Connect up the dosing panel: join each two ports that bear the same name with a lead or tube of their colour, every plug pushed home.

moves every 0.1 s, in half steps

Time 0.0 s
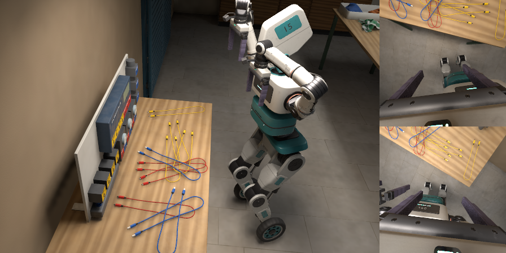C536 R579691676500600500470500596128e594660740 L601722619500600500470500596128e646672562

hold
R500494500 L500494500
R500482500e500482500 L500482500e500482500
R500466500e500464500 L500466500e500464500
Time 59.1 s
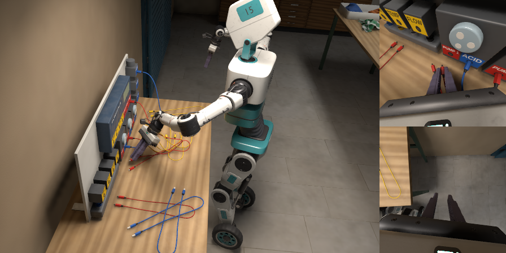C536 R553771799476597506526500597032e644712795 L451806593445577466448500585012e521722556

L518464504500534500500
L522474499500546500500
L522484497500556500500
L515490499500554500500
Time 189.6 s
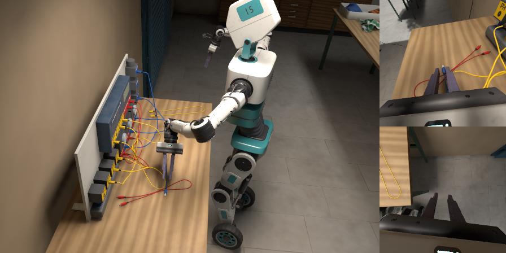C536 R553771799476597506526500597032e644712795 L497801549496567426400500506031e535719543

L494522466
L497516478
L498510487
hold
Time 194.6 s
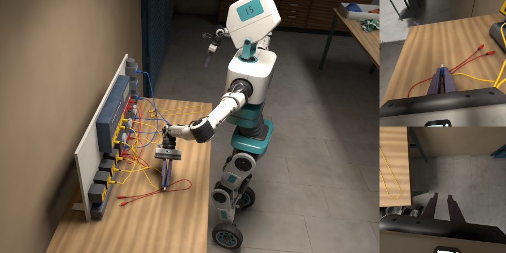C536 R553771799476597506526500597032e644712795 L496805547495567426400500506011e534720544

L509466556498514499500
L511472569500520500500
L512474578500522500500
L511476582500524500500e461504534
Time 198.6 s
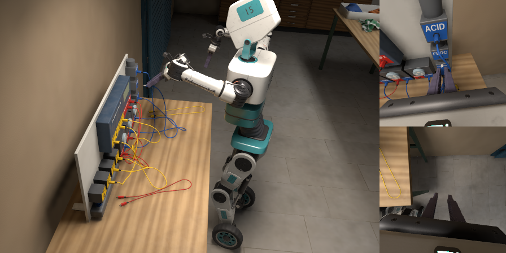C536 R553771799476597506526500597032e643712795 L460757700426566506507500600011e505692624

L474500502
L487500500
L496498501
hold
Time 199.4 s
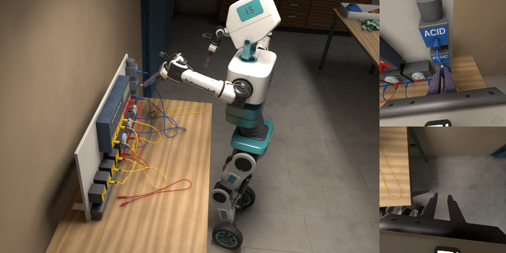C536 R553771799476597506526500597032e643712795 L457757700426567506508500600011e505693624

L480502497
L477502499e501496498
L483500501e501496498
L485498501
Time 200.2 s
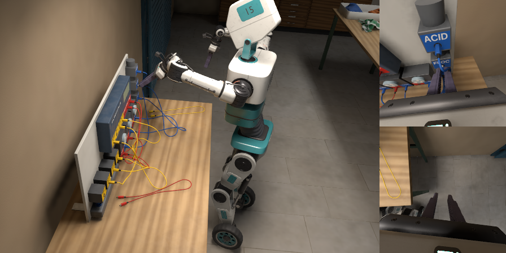C536 R553771799476597506526500597032e644712795 L451758700426567505507500600011e504693624

hold
L485498499501500504500
L475498498
L468496496500498506500
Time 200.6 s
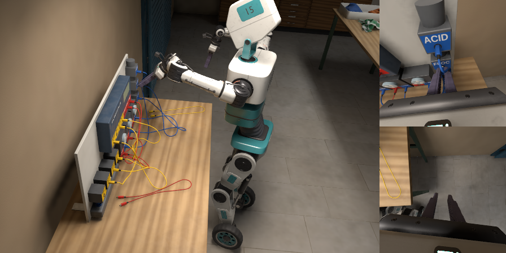C536 R553771799476597506526500597032e644712795 L450758700426567506508500600011e504694623

L460494493501498509500
L454494493501496511500
L455492489500496513500
L453492491501496515500
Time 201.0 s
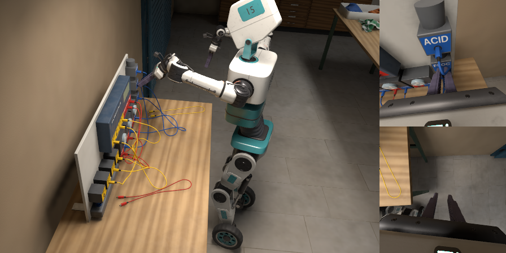C536 R553771799476597506526500597032e644712795 L448758700425566506508501600011e504695624

L454494491
L466496493501496509500
L478496495501498503500
L492498497502500501500e501494498
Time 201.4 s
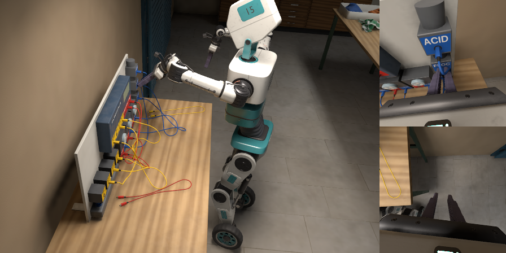C536 R553771799476597506526500597032e643712795 L448758700425566506508500600011e504695623

L502498501500500500500e502492501
L504498501e501498503
Le502498501
L504500499501500498500
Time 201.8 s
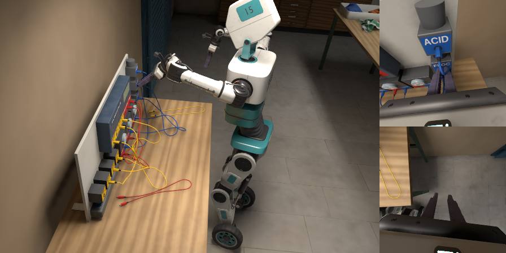C536 R552771799476597506526500597032e643712795 L448758700425566506508500600011e504694623

hold
hold
L496500501
L489500503
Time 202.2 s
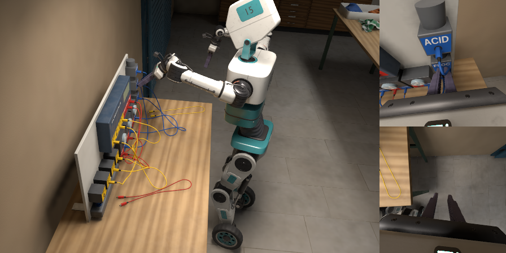C536 R552771799476597506526500597032e643712795 L448758700425566506508500600011e504694623

L487500502
hold
L491500501
L496500501
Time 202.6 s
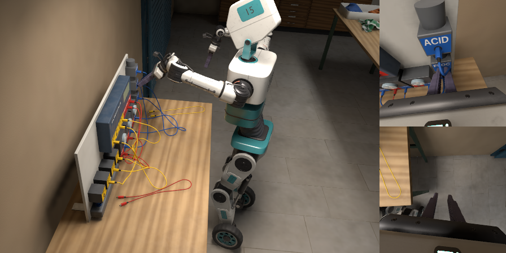C536 R553771799476597506526500597032e644712795 L448758700426567506508500600011e504694624

L497500501
hold
hold
L499498502499500502521
L503496503
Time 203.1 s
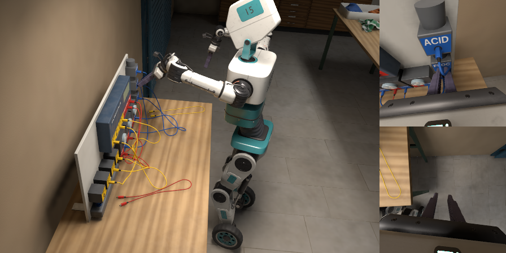C536 R553771799476597506526500597032e643712795 L448758700426567506508500600011e504694624

L505496504500502500500
L508496501
L516494497
L531486496
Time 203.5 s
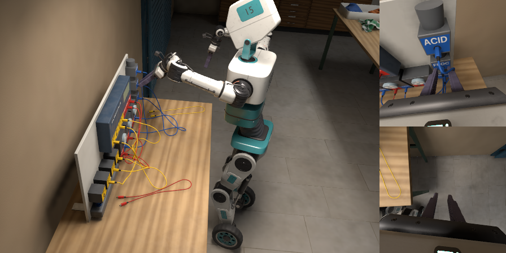C536 R553771799476597506526500597032e643712795 L451756700426567506509500600032e504693623

L551476494500498500500e506476496
L564472485500496500500e508468494
L564478466500490500500e506474489
L557490443500482500475e503482484
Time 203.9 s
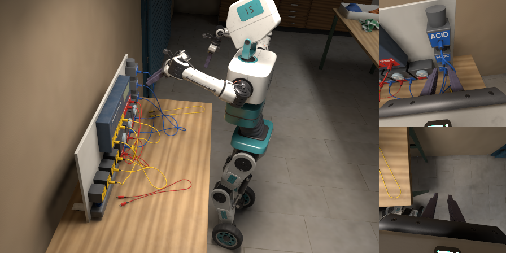C536 R553771799476597506526500597032e643712795 L463751696425566504505500600032e506688621

L548506419500474500500e501490479
L541516402501466498500e496500473
L539518391499462496500e494502466
L537518384500460494500e495502458
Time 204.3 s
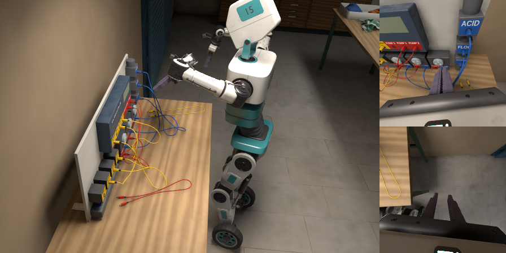C536 R553771799476597506526500597032e644712795 L472753679426567490486499599003e505686615

L534514379502456488500e502484448
L533508374506452483500e509472434
L535504368509450478500e518468413
L535504368512450477500e521482398
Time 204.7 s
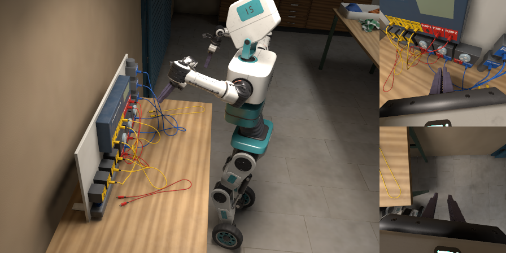C536 R553771799476597506526500597032e644712795 L481755649443576469450498587004e507681599

L532508372511456478500e521508385
L527516374510466482500e529524375
L520530378509484486500e541538370
L514542382505500491500e553554366
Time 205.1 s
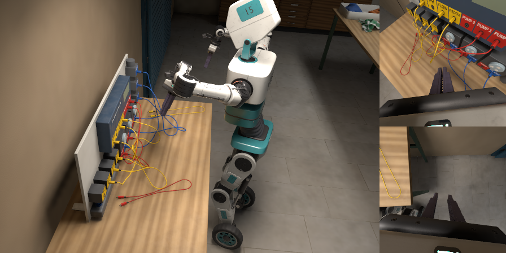C536 R553771799476597506526500597032e644712795 L487759621461585465431499573004e515686572

L508548387504510495500e568574371
L506552388501514496500
L504554387501516498500
L503552389501518498500
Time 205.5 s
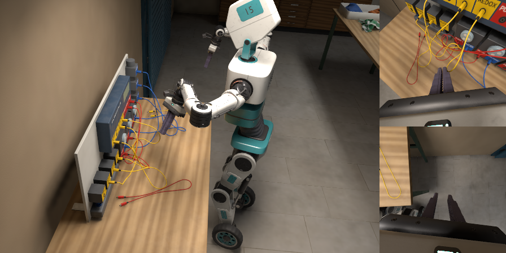C536 R553771799476597506526500597032e644712795 L489770596461587471439499579004e535705544

L501552389501518498500
L495550389499520497500
L477548393498522499500
L458544399497524501500
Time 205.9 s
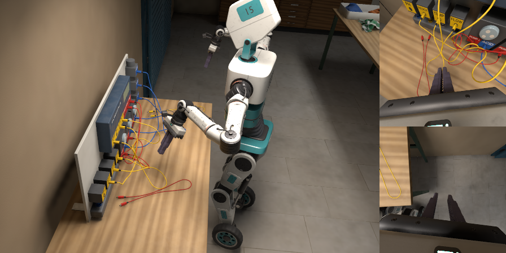C536 R553771799476597506526500597032e644712795 L488780575458588477451499587004e566724532

L439540406497526503500
L424538412499530504500
L416538415498530506500
L416536415498530506500e480498502
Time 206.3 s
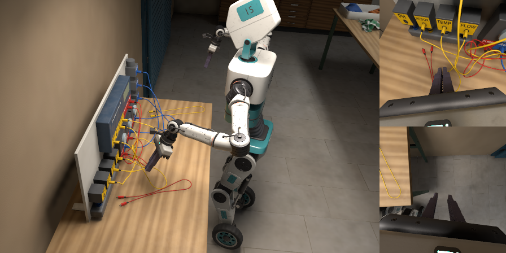C536 R553771799476597506526500597032e644712795 L472790552452587487473500596004e572725531

L417536420498530506500
L419536427500526506529
L430534443499520504500
L441530461499514504500e438464509
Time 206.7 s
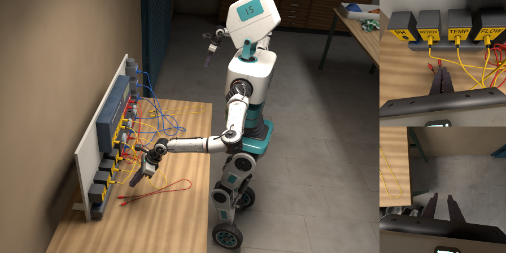C536 R553771799476597506526500597032e644712795 L455799536448585496492500600004e563722532

L454528480e441466512
L468526496499502502500e452478511
L478518501
L487512502
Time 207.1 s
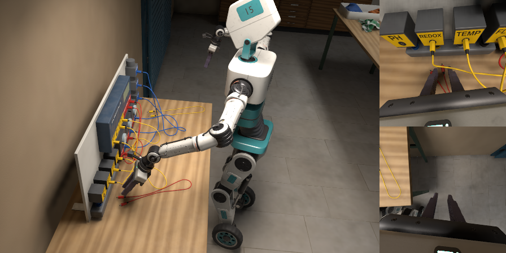C536 R552771799476597506526500597032e644712795 L448804533447585497495500600033e553716534

L493504502
L498502499
hold
hold
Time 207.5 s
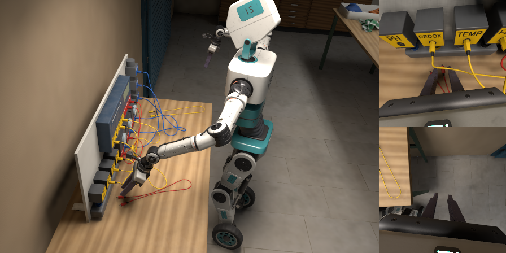C536 R553771799476597506526500597032e644712795 L447805533447585497495500600033e551716535

L494510500500498500500
L489520501500496500500
L489530501500494500500
L492536499500494500500
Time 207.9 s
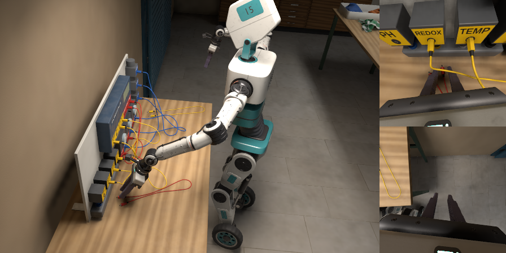C536 R553771799476597506526500597032e643712795 L445810533447585496492500600033e547715536

L494528498
L498518499
L500508500
L500502500
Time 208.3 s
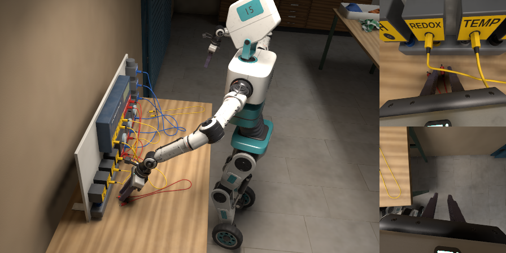C536 R553771799476597506526500597032e644712795 L445814533447585495491500600033e543715538

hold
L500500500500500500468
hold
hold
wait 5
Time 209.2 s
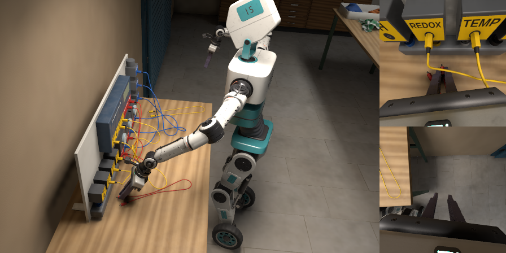C536 R553771799476597506526500597032e644712795 L445814533447585495491500600012e543715538

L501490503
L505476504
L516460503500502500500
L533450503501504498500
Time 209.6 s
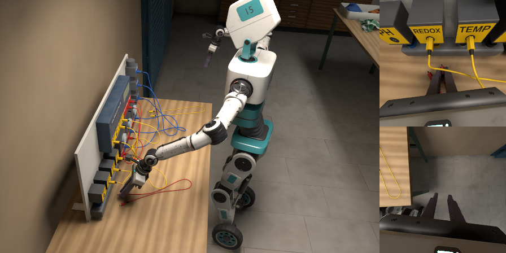C536 R552771799476597506526500597032e644712795 L446809533447585495492500600013e548716536

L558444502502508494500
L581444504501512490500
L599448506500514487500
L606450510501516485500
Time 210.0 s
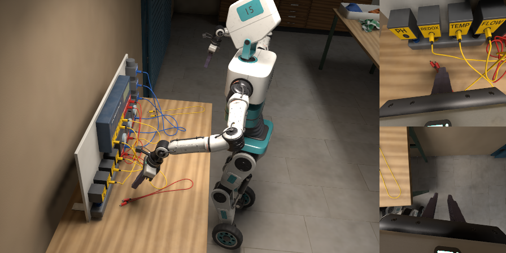C536 R553771799476597506526500597032e644712795 L463796534452588499499500600000e568719531

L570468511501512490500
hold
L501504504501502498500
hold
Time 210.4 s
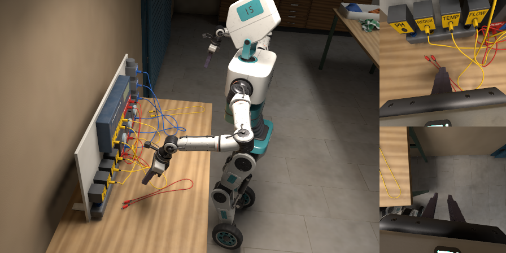C536 R552771799476597506526500597032e644712795 L472792536456590502505500600000e576719530

L500500500
hold
L500500500500500500510
L490502499501496498507
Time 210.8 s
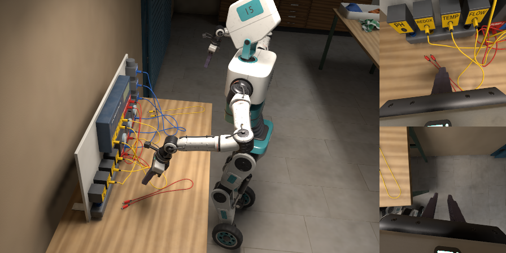C536 R553771799476597506526500597032e644712795 L472792536456590502504500600000e576719530

L475502498499488496500
L453510497500474494500
L429518491500460494500
L431524485499454504500
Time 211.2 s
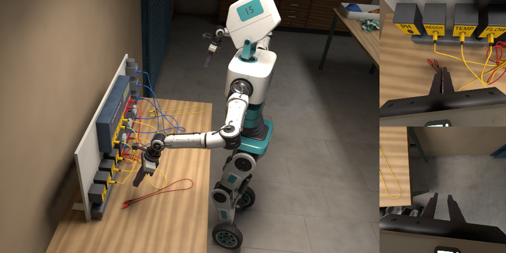C536 R553771799476597506526500597032e644712795 L459795534460591493482500598004e562717532

L452530480494452517527
L482530477489458528500
L505526478487468534528
L509522480489480528500
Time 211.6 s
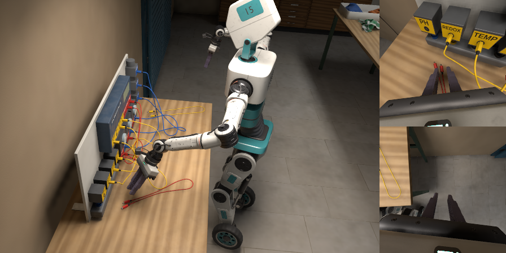C536 R553771799476597506526500597032e644712795 L457801529447580473455501589032e558716533

L499520485494490517500
L491518489497496508500
L490514492499498504500
L493506496
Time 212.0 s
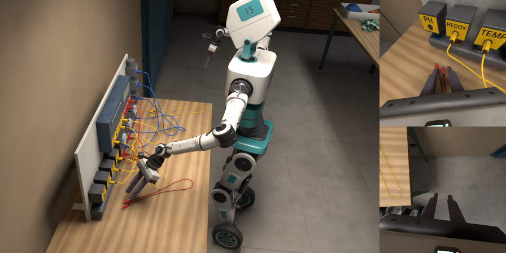C536 R553771799476597506526500597032e644712795 L455805527444576469452500588032e557716533

L499502497
hold
hold
L496504501491502495496
L491510501480504489491
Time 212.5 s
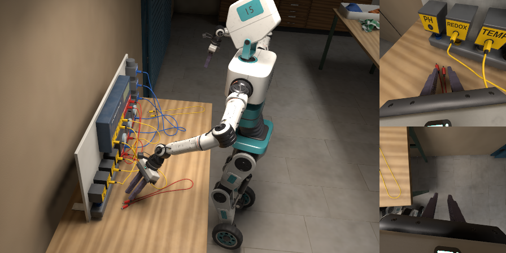C536 R553771799476597506526500597032e643712795 L455805527444576467452503588032e555716534

L489516501473506485500
L489518501470506484490
L491520501478504491500
L496522501489500496500
